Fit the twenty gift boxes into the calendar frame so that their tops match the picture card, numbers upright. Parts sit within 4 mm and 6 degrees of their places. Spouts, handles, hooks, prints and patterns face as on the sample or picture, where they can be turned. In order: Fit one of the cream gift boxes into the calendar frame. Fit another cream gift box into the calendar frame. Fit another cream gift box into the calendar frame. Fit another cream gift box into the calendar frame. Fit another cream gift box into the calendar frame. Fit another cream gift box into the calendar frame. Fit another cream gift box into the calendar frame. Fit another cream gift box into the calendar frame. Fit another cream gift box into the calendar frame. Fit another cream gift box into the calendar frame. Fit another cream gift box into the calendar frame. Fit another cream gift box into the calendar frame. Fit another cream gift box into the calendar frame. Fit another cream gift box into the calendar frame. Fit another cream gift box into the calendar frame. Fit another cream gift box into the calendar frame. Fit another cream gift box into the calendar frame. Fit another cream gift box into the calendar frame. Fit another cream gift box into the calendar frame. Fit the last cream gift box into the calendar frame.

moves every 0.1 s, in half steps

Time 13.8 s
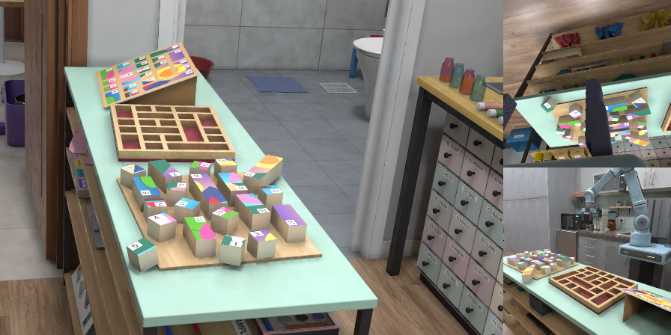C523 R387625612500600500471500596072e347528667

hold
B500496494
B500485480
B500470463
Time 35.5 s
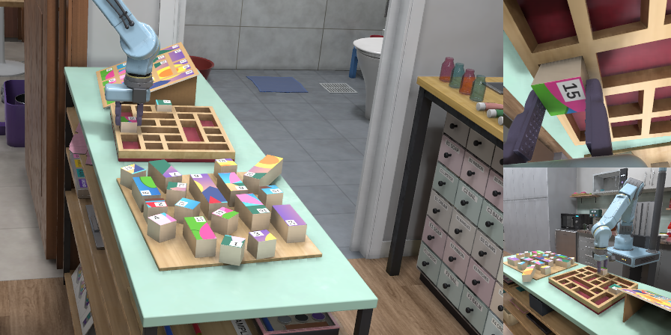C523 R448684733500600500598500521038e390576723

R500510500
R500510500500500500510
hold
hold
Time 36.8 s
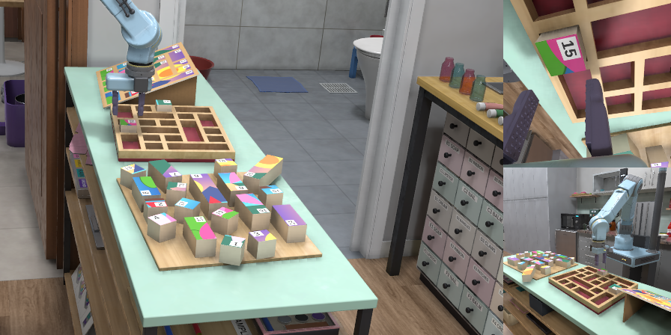C523 R450675727500600500598500522048e389571719

R523482405500496500500
R526494385500496500500
R529500377500496500500
R529500377498494501500
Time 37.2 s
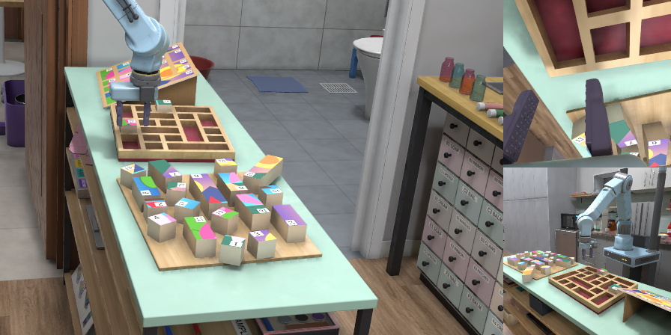C523 R456673702500600500597500525048e395567706

R528500375498494501500
R527502378500496500500
R528500375500496500500
R529500377500494500500
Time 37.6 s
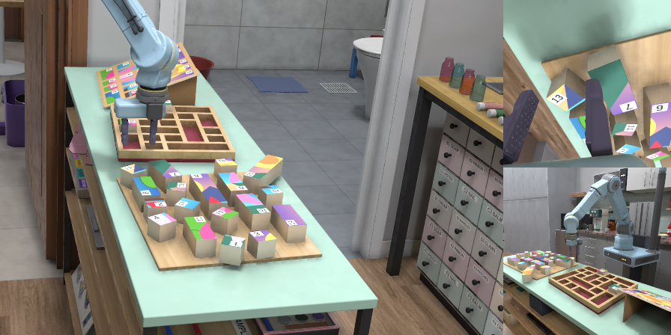C523 R463673675500600500596500529048e404566691

R528500380
R529502381500496500500
R524506393500496500500
R519512415499496498500
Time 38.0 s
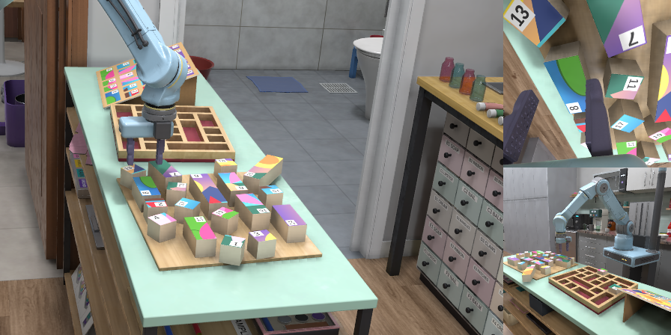C523 R468674651500600500595500532048e411569675

R512520447
R507526474
R503522492
R499514498
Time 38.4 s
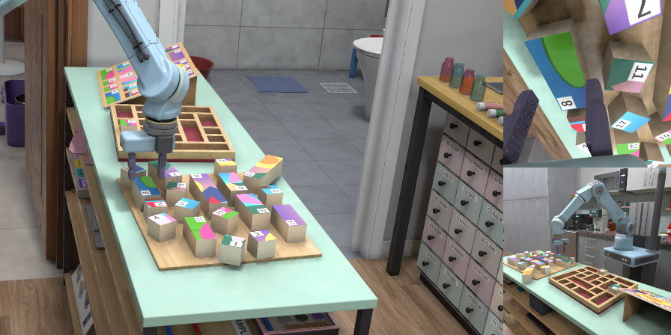C523 R470679645501600500594499533048e415573670

hold
hold
hold
R502506499
R504512498
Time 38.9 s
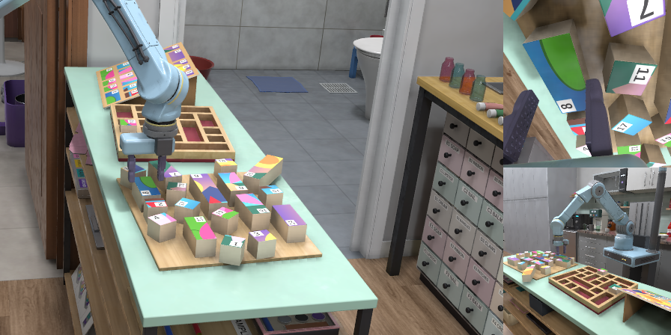C523 R470680645501600500594499533048e415573670

R504518498
R500522500
R497522499
R496518500501500502492
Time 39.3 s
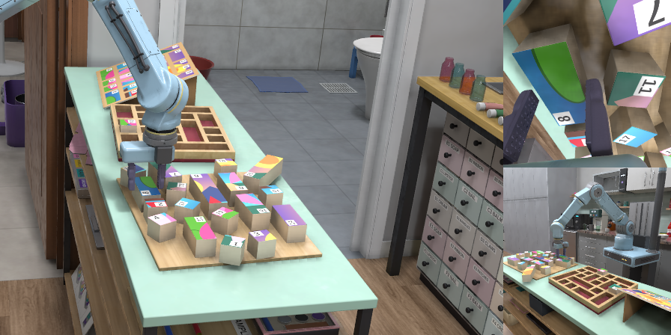C523 R470684645500600500594500533048e417576670

R496512500
R497506499500498500487
hold
hold
hold
